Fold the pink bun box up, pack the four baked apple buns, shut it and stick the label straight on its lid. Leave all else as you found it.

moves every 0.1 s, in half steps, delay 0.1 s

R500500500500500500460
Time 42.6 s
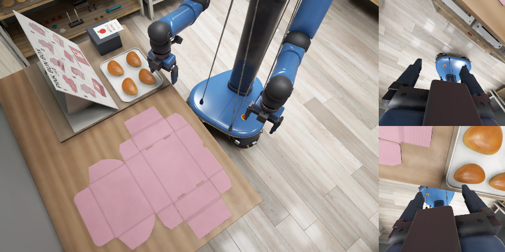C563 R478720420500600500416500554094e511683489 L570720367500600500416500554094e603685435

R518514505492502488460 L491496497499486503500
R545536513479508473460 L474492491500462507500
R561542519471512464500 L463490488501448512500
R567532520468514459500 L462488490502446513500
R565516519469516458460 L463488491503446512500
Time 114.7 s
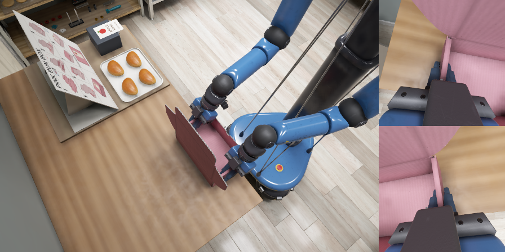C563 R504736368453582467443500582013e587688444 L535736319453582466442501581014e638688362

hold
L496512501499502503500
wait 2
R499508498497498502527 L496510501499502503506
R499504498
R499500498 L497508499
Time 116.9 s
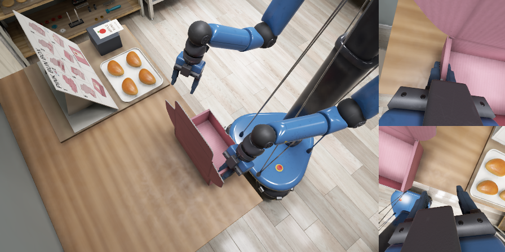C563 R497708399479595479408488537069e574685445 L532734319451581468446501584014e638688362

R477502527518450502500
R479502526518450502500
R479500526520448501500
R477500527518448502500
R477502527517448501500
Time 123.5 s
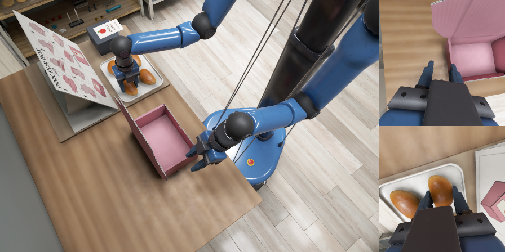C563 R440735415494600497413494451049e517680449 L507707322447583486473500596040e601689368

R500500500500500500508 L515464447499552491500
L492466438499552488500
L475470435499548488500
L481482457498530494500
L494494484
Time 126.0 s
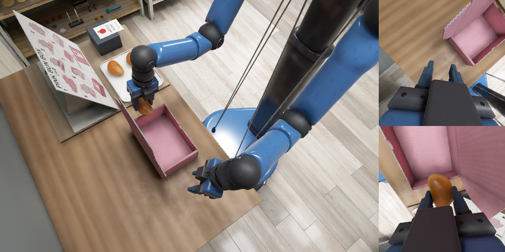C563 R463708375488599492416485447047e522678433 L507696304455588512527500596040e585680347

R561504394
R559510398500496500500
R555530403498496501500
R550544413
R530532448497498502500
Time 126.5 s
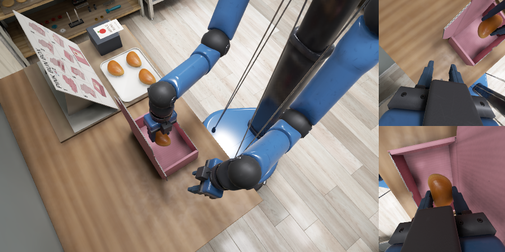C563 R479712346489599494418487444047e525670417 L507696304454588512527500596040e585680347

R509510484
hold
R498498504499500498500
hold
hold
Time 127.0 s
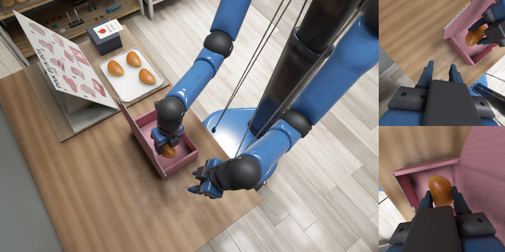C563 R483716339488599492418486444047e527669414 L507696304454588512527500596040e585680347

hold
R493544493
R489584488
R493578493
R496556498
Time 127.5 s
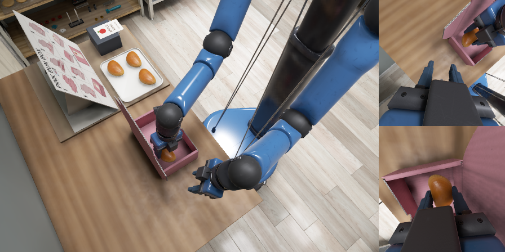C563 R482725338489599493418486444047e526668413 L507696304454588512527500596040e585680347

R498548501
R501542502498500501514
R503524501
hold
hold
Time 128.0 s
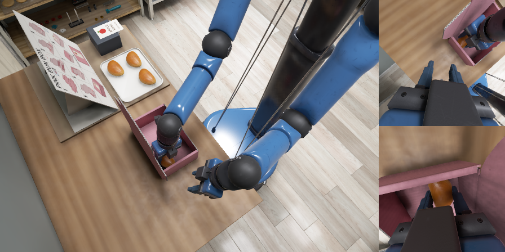C563 R481738338488599492418486444047e526667412 L507696304454588513527500596040e585680347

hold
hold
hold
hold
R500448500
R501398502
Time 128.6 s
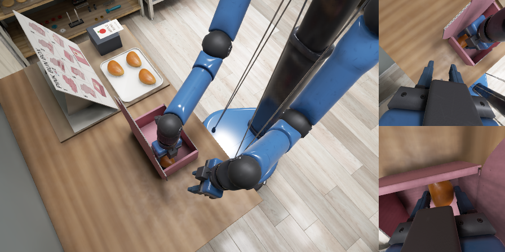C563 R482737338488599492418486444061e526667412 L507696304454588513527500596040e585680347

R509384518
R514396539502500499508
R496422570
R475450599501498502500
R466476614501496504500
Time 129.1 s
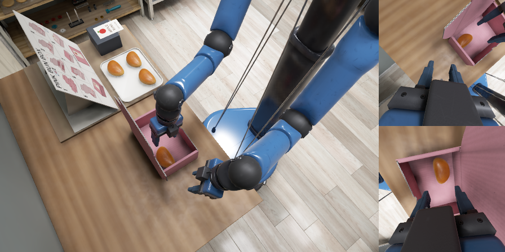C563 R481710349488599492419485444061e527672418 L508696304454588513527500596040e585680347

R465492617501496504500
R466500619499496506500
R466500619498496508500
R468500618498498508500
R468500618498498508500
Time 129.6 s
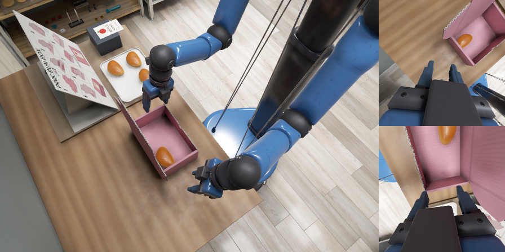C563 R472708381483598489422480441069e531683439 L507696304454588513527500596040e585680347

R468500618498496508500
R467500616497496507500
R465506617499498503500
R467514616504498499500
R470532609507498493500
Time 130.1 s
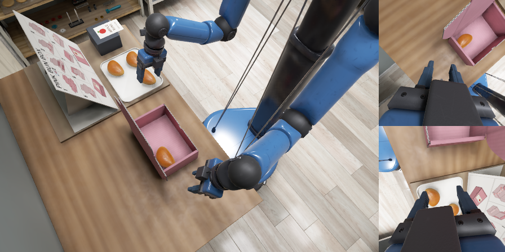C563 R463709413478597487424475440069e537688455 L507696304454588513527500596040e585680347

R474546597511498488500
R484532559508498490500
R493510519
R498500501503500501500
hold
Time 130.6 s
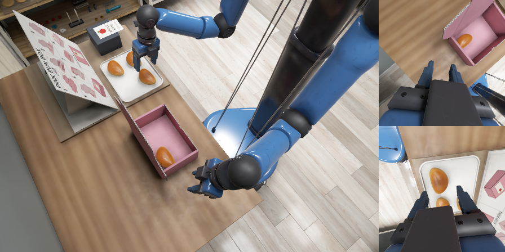C563 R458716430485598491424483437069e537688460 L507696304454588512527500596040e585680347

hold
R498544497505500489500
R495588496508500480500
R495588496504500485500
R495566496
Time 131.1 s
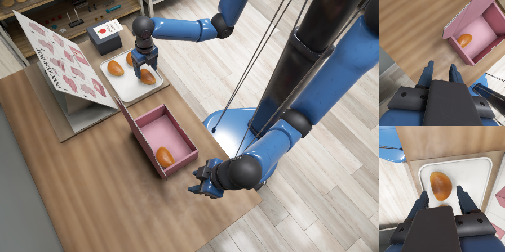C563 R458728429494600496423493436069e534688459 L507696304454588512527500596040e585680347

R499536498
R503510501
hold
R500498500500500500479
hold
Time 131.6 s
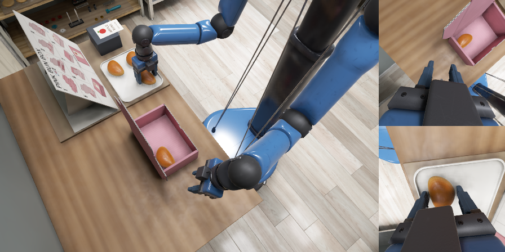C563 R457735428495600495423493436069e535688459 L507696304454588513527500596040e585680347

hold
hold
hold
R501498502500500500497
hold
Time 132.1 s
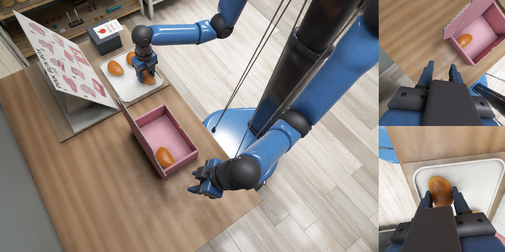C563 R457735428495600496423493436046e534688459 L507696304454588513527500596040e585680347

hold
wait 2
R500450500
R501400494498500504503
R505388472491502516500
R512402446485502527500
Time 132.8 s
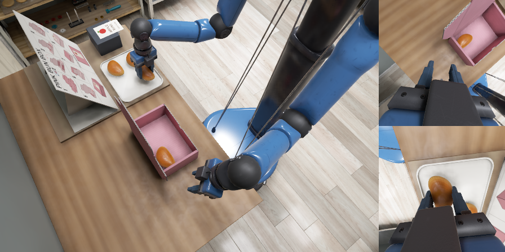C563 R457724428493600495423492436046e533688458 L507696304454588513527500596040e585680347

R519432417485502524500
R520462397491504516503
R518484387497504502497
R519494384500504493500
R520500383502504489500
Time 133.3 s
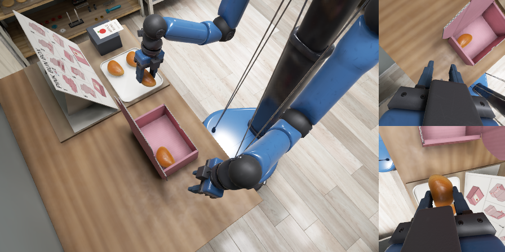C563 R462708405477596486424474441047e534687453 L508696304454588512527500596040e585680347

R521500385502504489500
R522500386502504489500
R522506389503504491500
R519530396503504493500
R515548408502504496500
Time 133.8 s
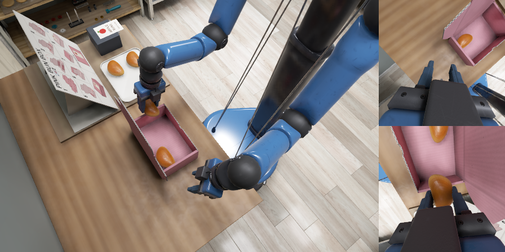C563 R467709373486599491419483443047e525680434 L507696304454588512527500596040e585680347

R509534446501502497500
R503512483
hold
R499498506500500500500
hold
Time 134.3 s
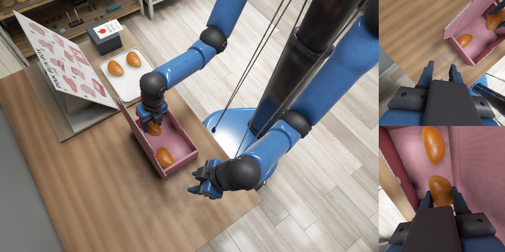C563 R469716360488599492418486444047e524676427 L507697304454588513527500596040e585680347

hold
hold
R491544494
R482582491
R487576494
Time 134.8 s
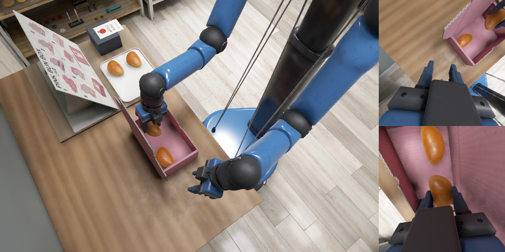C563 R469717360488599492418486444047e524675427 L507696304454588513527500596040e585680347

R494556499
R500548500
R501542502498500501515
R500524500
R500506500500500500500
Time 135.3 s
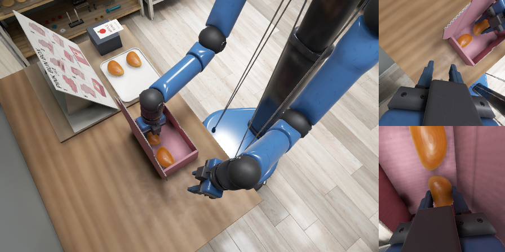C563 R467736359489599492418486444047e523675427 L507696304454588513527500596040e585680347

hold
hold
hold
hold
hold
R500448500
